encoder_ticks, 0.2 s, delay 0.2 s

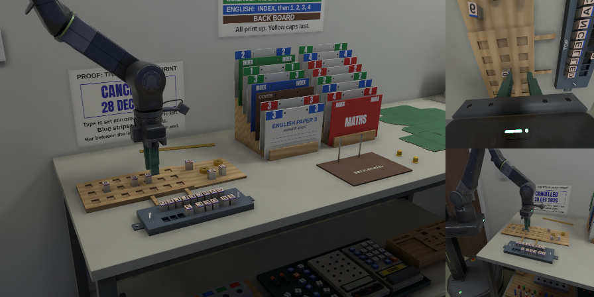R joints 20 44 84 0 52 4, 524 -239 917, 0 0 -100, -40 -92 1, 31. Torso joints 481. Base. Camera -112 -1001 1343, 72 60 -36, 64 -77 0
2275,2553,3004,2044,2635,2090,31,481,0,0,2048

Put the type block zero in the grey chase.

2232,2561,3019,2047,2612,2131,31,481,0,0,2048
